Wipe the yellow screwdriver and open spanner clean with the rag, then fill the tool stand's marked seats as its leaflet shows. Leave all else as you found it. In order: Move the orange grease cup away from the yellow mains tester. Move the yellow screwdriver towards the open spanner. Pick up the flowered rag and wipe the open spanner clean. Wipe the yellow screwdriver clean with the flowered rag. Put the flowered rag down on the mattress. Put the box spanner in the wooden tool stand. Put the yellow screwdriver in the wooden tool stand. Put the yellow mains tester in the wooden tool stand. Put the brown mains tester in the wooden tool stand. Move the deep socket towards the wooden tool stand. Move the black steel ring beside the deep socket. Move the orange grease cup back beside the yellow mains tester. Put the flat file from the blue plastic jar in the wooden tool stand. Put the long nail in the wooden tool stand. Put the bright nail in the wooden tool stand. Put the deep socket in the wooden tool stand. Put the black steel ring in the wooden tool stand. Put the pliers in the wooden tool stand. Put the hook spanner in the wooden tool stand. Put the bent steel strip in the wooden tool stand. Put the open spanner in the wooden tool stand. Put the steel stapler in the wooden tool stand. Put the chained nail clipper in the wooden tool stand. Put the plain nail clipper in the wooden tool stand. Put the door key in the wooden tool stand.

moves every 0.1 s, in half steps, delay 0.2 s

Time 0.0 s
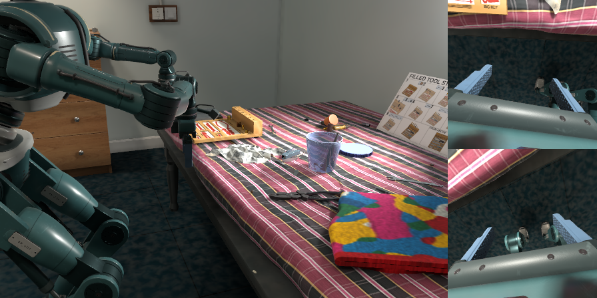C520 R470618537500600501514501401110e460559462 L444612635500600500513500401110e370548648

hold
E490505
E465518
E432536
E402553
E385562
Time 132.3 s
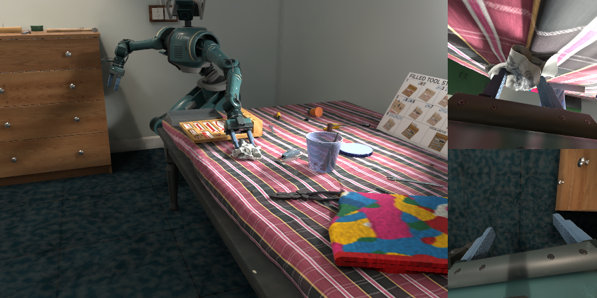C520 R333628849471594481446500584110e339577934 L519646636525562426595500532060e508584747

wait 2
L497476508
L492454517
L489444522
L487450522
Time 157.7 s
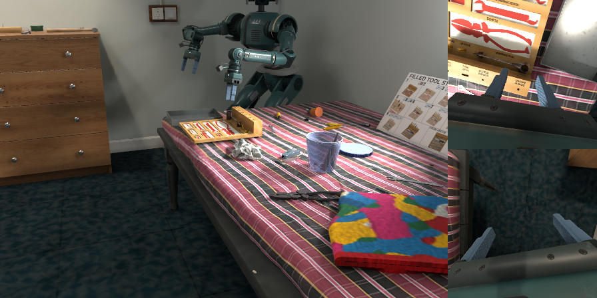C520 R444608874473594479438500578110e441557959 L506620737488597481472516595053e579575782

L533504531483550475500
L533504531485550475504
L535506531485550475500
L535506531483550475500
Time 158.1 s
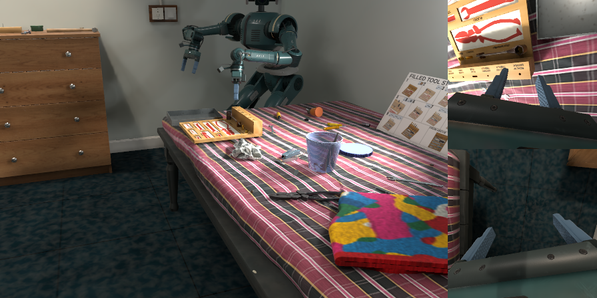C520 R444608874473594479438500578110e441557959 L515621745498595469519531593056e589574781

L533504531483550475500
L531502531485550475500e532482497
L531502531485550475500
L531502531483550475504
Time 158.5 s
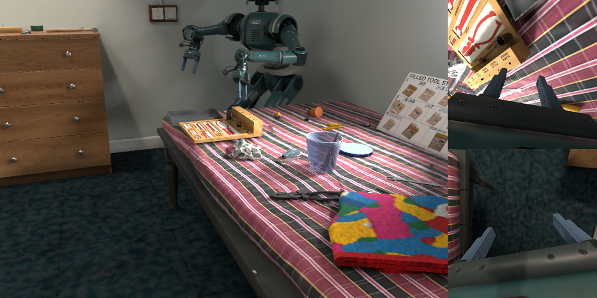C520 R444608874473594479438500578110e441557959 L521622751501591459554534577057e595573781

L531504531483550475500
L531504531483550475500
L531504531483550475500
L531504531483550475500
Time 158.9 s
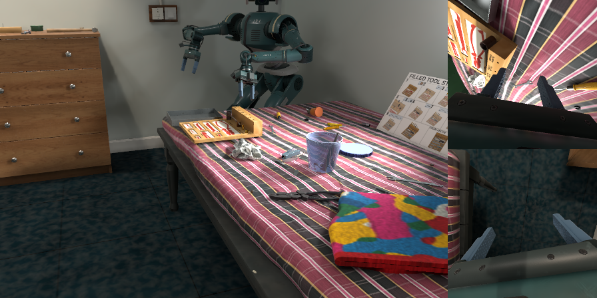C520 R444608874473594479438500578110e441557959 L528623758500585447585528545061e602569781

L529504531483550475500
L529504533485550475503
L527502533485550475500
L525502531485546477500
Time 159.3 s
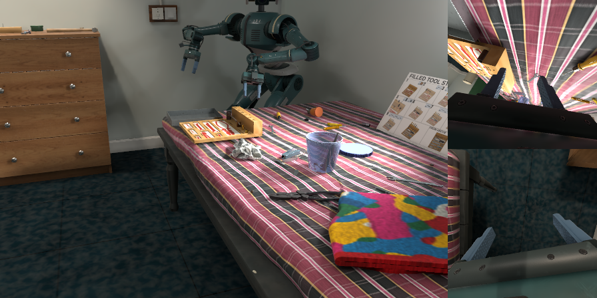C520 R444608874473594479438500578110e441557959 L536623766492577436599511501061e612566782

L517502519489528486500
L506502506496510496500
hold
hold
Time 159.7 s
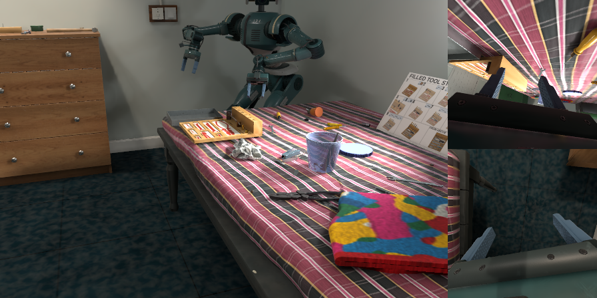C520 R444608874473594479438500578110e442557959 L539624771485573433598500478064e616564783

hold
hold
B498500505
B492500519
B485501536
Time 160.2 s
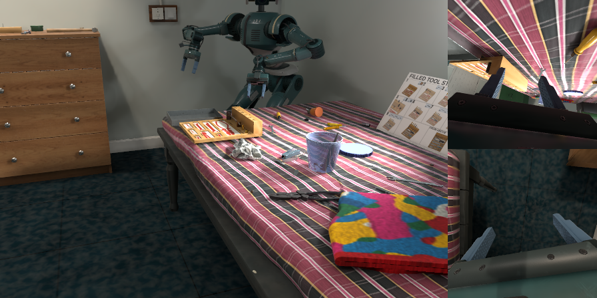C520 R444608874473594479438500578110e441557959 L540624771485573433598500478064e616564783

B481501548
B480501550
B484501541
B491500524
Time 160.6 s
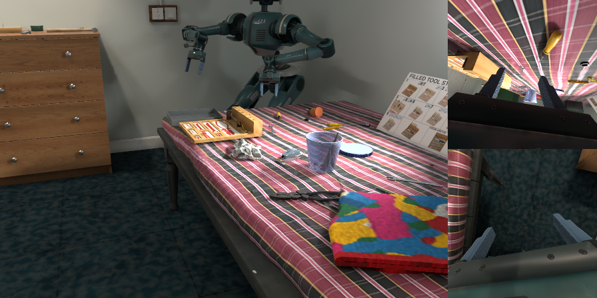C520 R454608865476594476429500571110e441557950 L561624773493573432599500489064e632564792

hold
hold
hold
hold
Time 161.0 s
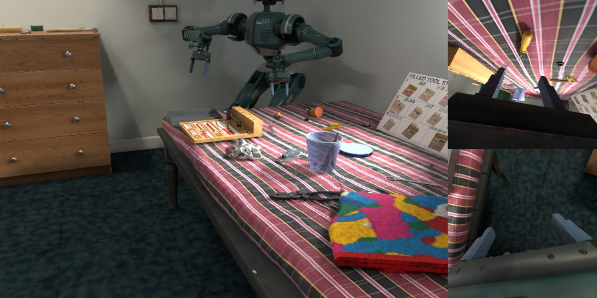C520 R459608860477594474425500566110e442557943 L571624775497573432600500495064e645564801

hold
L500544500
L500582500
L502562500
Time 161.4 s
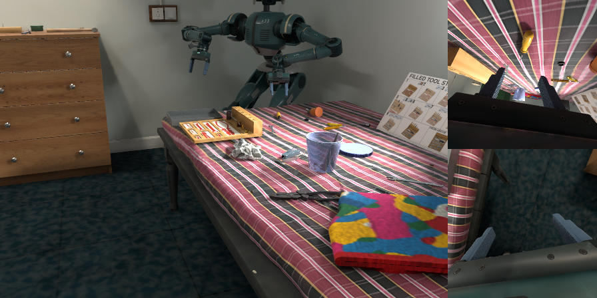C520 R459608860477594474425500566110e442557943 L571627775497573432600500495064e644565801

L500520500
hold
hold
L501514492500502500484
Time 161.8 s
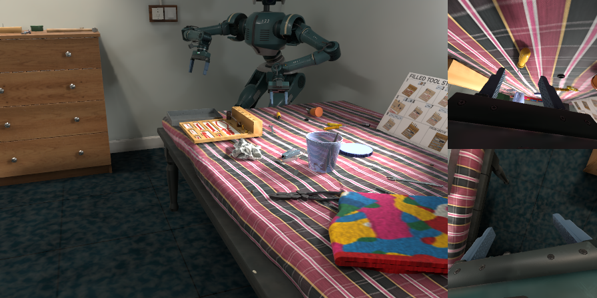C520 R459608860477594474425500566110e442557943 L571636775497573432600500495064e643569801

L498530484500502500469
L499536480500502500500
L499532480
L498528482
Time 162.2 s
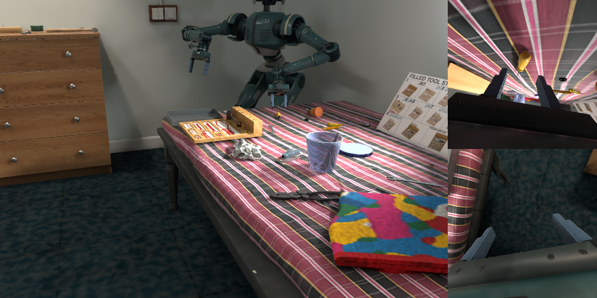C520 R459608860477594474425500566110e442557943 L571640772496573432600500494050e642570801

L498522484
L498520484
L498518484
L499510490
